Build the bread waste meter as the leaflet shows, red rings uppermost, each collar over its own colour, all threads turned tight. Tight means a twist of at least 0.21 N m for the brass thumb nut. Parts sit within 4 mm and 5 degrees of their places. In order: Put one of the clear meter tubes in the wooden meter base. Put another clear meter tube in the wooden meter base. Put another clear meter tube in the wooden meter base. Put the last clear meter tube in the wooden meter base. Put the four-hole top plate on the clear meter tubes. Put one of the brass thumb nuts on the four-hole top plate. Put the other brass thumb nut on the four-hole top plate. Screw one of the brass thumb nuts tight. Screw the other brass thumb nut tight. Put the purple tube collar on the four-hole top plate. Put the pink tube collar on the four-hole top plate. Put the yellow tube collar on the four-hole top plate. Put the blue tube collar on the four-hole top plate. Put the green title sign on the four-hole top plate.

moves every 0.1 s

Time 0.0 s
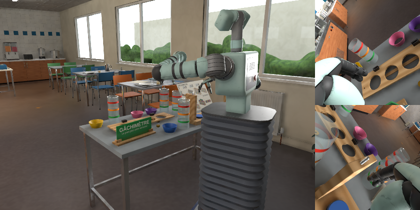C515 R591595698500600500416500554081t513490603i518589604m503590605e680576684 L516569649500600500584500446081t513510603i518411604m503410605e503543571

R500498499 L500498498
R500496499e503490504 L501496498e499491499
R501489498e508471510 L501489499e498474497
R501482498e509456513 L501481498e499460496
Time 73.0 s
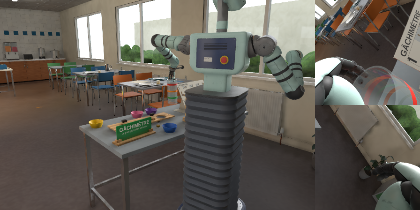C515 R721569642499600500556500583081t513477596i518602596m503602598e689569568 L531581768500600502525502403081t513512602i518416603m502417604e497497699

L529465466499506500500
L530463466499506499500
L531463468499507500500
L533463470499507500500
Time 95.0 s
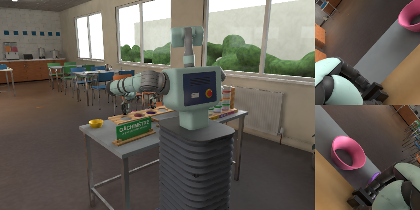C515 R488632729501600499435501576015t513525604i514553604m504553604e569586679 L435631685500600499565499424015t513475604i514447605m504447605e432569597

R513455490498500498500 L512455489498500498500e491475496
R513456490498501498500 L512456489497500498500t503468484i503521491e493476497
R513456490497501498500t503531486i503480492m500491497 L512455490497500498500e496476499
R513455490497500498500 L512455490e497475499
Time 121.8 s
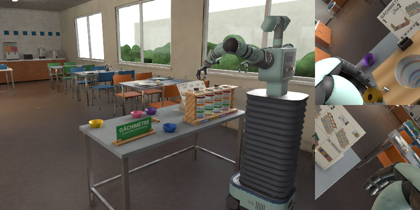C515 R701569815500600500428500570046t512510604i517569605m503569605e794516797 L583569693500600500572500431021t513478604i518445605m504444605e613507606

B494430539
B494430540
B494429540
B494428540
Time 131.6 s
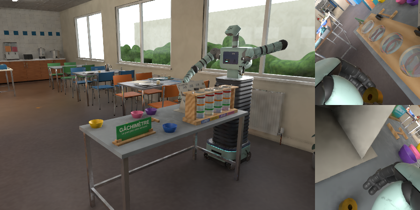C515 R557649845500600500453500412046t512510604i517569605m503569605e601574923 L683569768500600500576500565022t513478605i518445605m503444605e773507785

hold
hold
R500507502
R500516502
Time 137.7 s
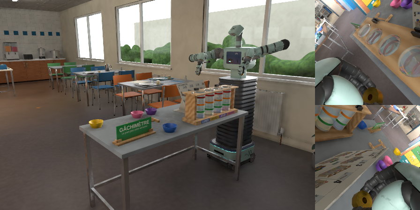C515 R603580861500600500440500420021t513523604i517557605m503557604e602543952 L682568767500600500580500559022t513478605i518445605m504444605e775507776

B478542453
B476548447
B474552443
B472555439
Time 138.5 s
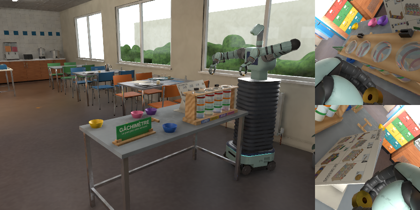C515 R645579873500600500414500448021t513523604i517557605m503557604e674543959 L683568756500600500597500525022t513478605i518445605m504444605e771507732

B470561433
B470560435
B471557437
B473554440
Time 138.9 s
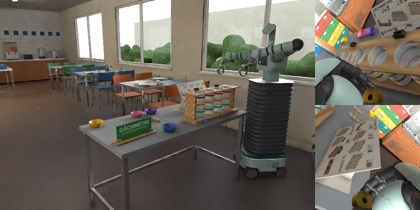C515 R667579873500600500406500467021t513523604i517557605m503557604e713543951 L681569750500600500600500505022t514478605i518445605m504444605e762507709

B475550445
B477545450
Rt501522492 B479540456
B482534462
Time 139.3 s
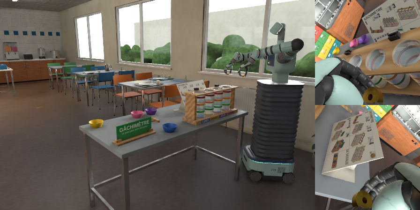C515 R684579869500600501402500482021t513523604i517557605m503557604e742543940 L679569746500600500599500489022t514478605i518445605m504444605e753507693

B485527469
B488521477
B492514484
B496507492
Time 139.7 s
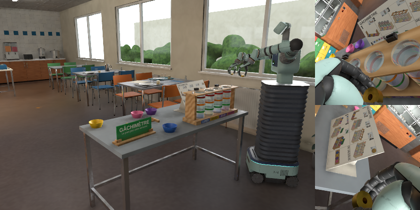C515 R693579867500600501401500490021t512523604i517557605m503557604e756543933 L677569745500600501598500481022t514478605i518445605m504444605e747507686

B499504497
B501507496
B501514491
B501521487
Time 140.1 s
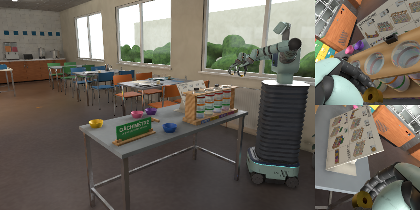C515 R693580867500600500400500492021t512523604i517557605m503557604e757543929 L675568745500600500598500480022t514478605i518445605m504444605e744507683

Lt500487497 B501528483
B501535478
B502541474
B503547471
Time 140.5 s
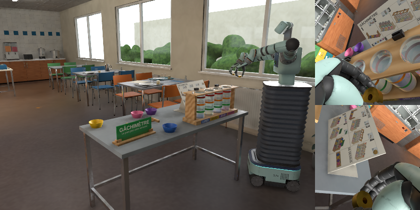C515 R694579857500600500400500498021t512523604i517557605m503557604e761543917 L668568737500600500596500473022t513478605i518445605m504444605e732507671

B503552468
B503556465
B504560462
B504564460
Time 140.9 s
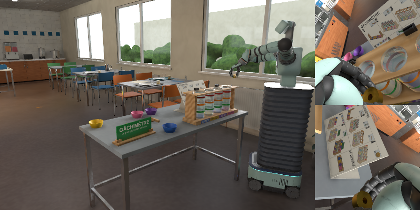C515 R692580845500600500400500509021t512523604i517557605m503557604e766543896 L654568728500600500593500463022t513478605i518445605m504444605e711507655

Lt500488497 B504567458
B504569457
B504570457
B505570456
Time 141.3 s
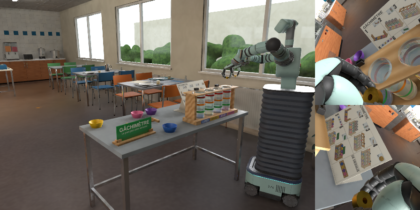C515 R689579828500600500403500522021t512523604i517557605m503557604e770543869 L635569717500600500587500451022t513478605i518445605m504444605e682507638

B505570456
B504569457
B504567459
B504564460
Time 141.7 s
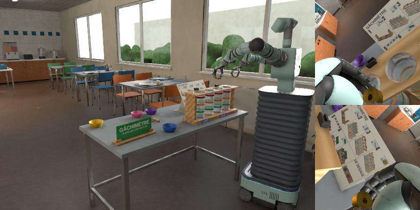C515 R684580814500600500406500534021t512523604i517557605m503557604e769543842 L618569710501600500581500441022t513478605i518445605m504444605e652507625

B504561462
Rt504522492 B503557464
B503553467
B503548471
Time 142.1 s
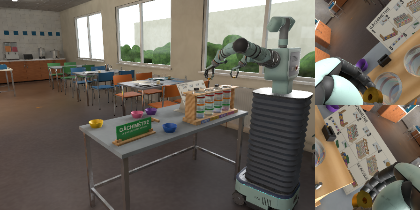C515 R677579799500600500411500546021t513523604i517557605m503557604e766543820 L598569705501600500573500431022t513478605i518445605m504444605e625507617

B502542474
B501536477
B501529482
B501522486
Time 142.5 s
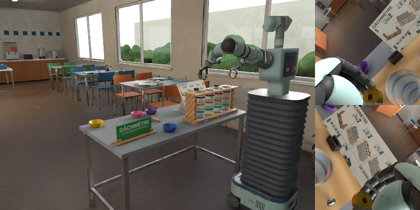C515 R672579792501600501414500552021t513523604i517557605m503557604e763543806 L587569703501600500567500426022t513478605i518445605m504444605e607507614

B501516490
B500509495
hold
hold
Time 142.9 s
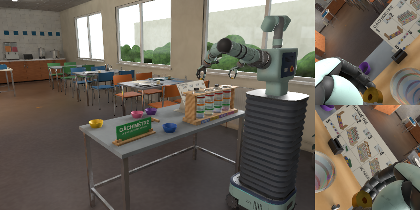C515 R671580790501600500415500553021t513523604i517557605m503557604e762543802 L584569703501600500566500425022t513478605i518445605m504444605e602507613

hold
hold
hold
hold
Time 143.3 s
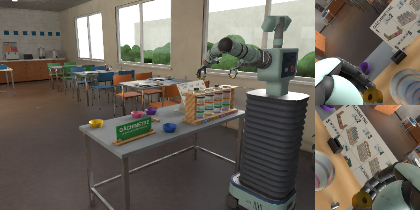C515 R671580790500600500415500553021t513523604i517557605m503557604e761543802 L584569703500600500566500425022t513478605i518445605m504444605e603507613

R501494499e500494500 L501494499e499498500
R502487499e501485499 L502487499e500493499
R502480499e501477499 L502480499e499486499
R502475499e501472498 L502474499e499483500
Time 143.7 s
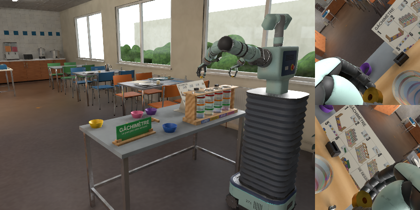C515 R671575790500600500415500553021t513523604i517557605m503557604e762537802 L584564703500600500566500425022t513478605i518445605m504444605e603504612

R502471500e500470499 L502471500e499481499
R501475500e500475499 L501476500e499483500
R500482500t502522492m501493497e500480498 L500481500e499486500
R500482500e500480498 L500481500e499485500
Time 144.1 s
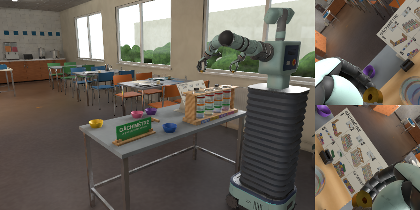C515 R672565790500600500415500553021t513523604i517557605m503557604e762525802 L584554703500600500566500425022t513478605i518445605m504444605e603496612

R501479500e501478499 L501480500e499483500
R502480499e501479499 L502480499e499484500
R502480499t502523491m500493498e500479499 L502479499e499485500
R501481499e500480499 L501481499e498486501
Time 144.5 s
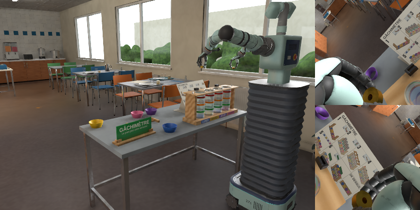C515 R671556790500600500415500553021t513523604i517557605m504557604e762515801 L584545703500600500566500425022t513478605i518445605m504444605e603488612

R501488500e500484499 L501488500e498489501
R501495500 L501495500e498496501
hold
hold
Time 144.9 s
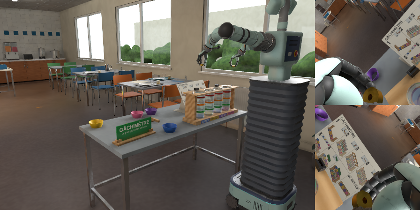C515 R671553790500600500415500553021t513523604i517557605m503557604e762511801 L584542703500600500566500425022t513478605i518445605m504444605e602486612

hold
hold
R501508499 L496512499500497500500
R500520498 L489528499500494500500
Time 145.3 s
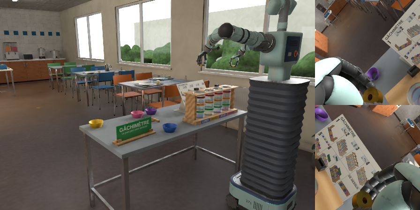C515 R671554790500600500415500553021t513523604i517557605m503557604e762512801 L583544703501600500568500426022t513478605i518445605m504444605e602487612

R498527498 L485536500500492501500t500487497
R498531498 L483540500500491501500t501486496i500508497
R498533497 L483542499500491501500t501484495i500509497
R499532497500501501500 L483542499500491501500t501483495i499510497m500506498
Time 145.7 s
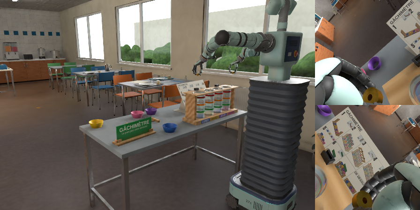C515 R670567789501600500415500553021t513523604i517557605m503557604e761522799 L576560703501600500575499434022t513478605i518445605m504444605e598498616

R500531497 L484541499501491501500t501481494i499511497m500507498
R500529497 L486539499501492501500t502480493i499512496m500508497
R500524498 L490535499500494501500
R501518499 L494528499500496501500t502481494
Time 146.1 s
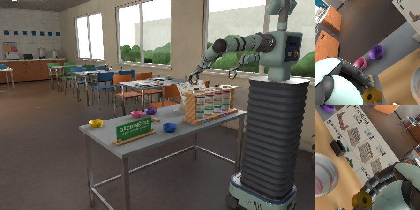C515 R669582788500600500416500554021t513523604i517557605m503557604e761530796 L569581703500600500583500445021t513477604i518445605m503444605e597510620

R501509500 L498515500
hold
hold
R502498499
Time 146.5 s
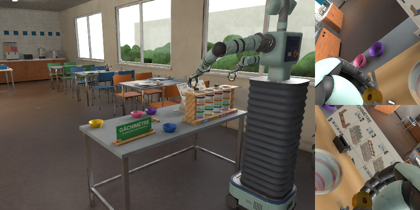C515 R669585788500600500416500554021t513523604i517557605m503557604e761532795 L568585703500600500584500446021t513477604i518445605m503444605e597513621

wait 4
R501498500 L501498500
hold
hold
hold
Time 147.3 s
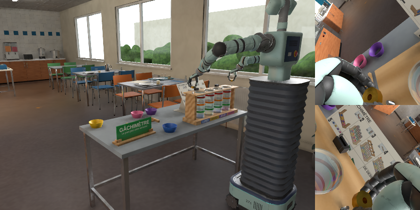C515 R669585788500600500416500554021t513523604i517557605m503557604e761532795 L568585703500600500584500446021t513477604i518445605m503444605e597513621

Le502508498
L501498500e506521494
L501498500e509529493
Le511532494
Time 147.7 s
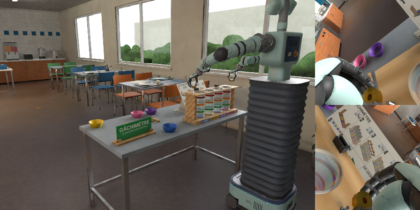C515 R669585788500600500416500554021t513523604i517557605m503557604e761532795 L568585703500600500584500446021t513477604i518445605m503444605e599520619

Le513534495
Le515536498
Le517537500
Le514530502
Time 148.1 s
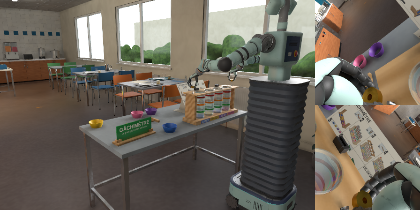C515 R669585788500600500416500554021t513523604i517557605m503557604e761532795 L568585703500600500584500446021t513477604i518445605m503444605e606536618

Rt501522492
hold
hold
hold
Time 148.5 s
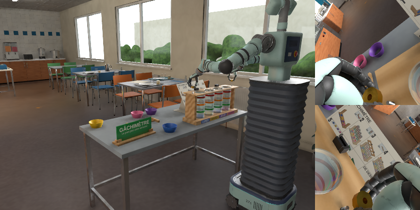C515 R669585788500600500416500554021t512523604i517557605m503557605e761532795 L568585703500600500584500446021t513477604i518445605m503444605e607539618

R501500499 L502499499
R501502499 L502501499
R502503499 L502503500
R502504499 L502504501
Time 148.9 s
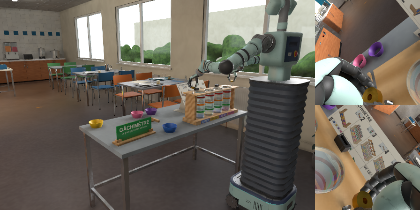C515 R669587788500600500416500554021t511523604i517557605m503557605e761533795 L568587703500600500584500446021t513477604i518445605m503444605e608540618

R501504499 L502504501
R501504500t504522492m501492497 L501503500
R501504499 L501503500
R501504499 L502503500
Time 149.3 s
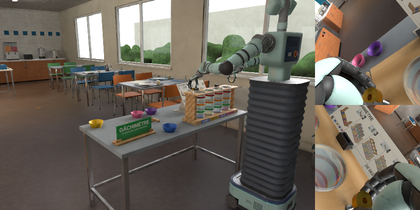C515 R669589788500600500416500554021t512523604i517557605m503557604e761534794 L568589703500600500584500446021t513477604i518445605m503444605e608541619

R501504499 L502503500
R501504499 L501504500
R501504499 L501504500
R502504499 L502503500
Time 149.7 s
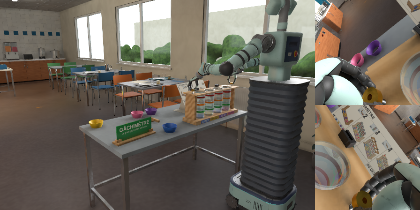C515 R669592788500600500416500554021t513523604i517557605m504557604e761536794 L568591704500600500584500446021t513477604i518445605m503444605e609542619

R502504499 L502503500
R501504500 L501504500
R501504500 L501504499
R501504499 L501503499
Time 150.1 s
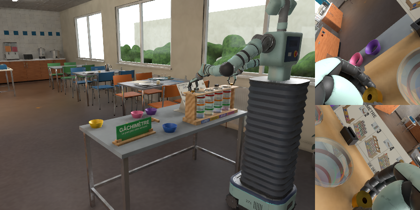C515 R669594788500600500416500554021t513523604i517557605m504557604e761537793 L568594704500600500584500446021t513477604i518445605m503444605e609544619

R501503499 L501503500
R501501499
hold
Rt502523491
Lt501483495i499510497m501507498
R501498500 Lt501482495i499511497
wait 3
R501499499t502518494i500487496m500494498 Lt501486496i499509497m501506498
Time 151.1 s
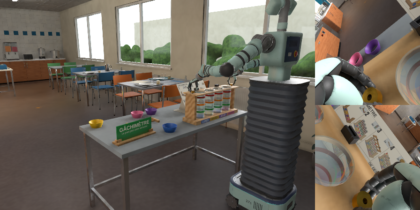C515 R669595788500600500416500554021t512523604i517557605m504557604e761538793 L568595704500600500584500446021t512478605i518445605m503444605e610544620

Rt501506498i500495499m500498499 Lt500495499i500503499m500502499
Rt500499500i500501500m500501500 Lt500501500i500499500m500499500
Rt500499500 L502499499t500501500i500499500m500499500
Rt500499500i500502500m500502500 Lt500502500i500498500m500498500
Rt500498500i500502500m500502500 Lt500502500i500498500m500498500
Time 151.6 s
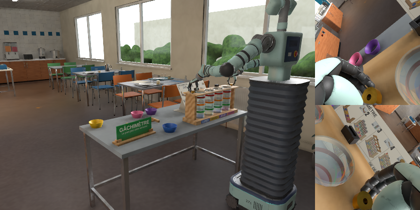C515 R669595788500600500416500554026t512520604i518559605m503559604e761538793 L568595704500600500584500446026t512480605i518442605m503441605e610544619

Rt500494500i500505500m500506500 Lt500506500i500494500m500494500
Ri500505500 Li500494500m500494500
Ri500503500m500503500 Lm500497500
hold
hold
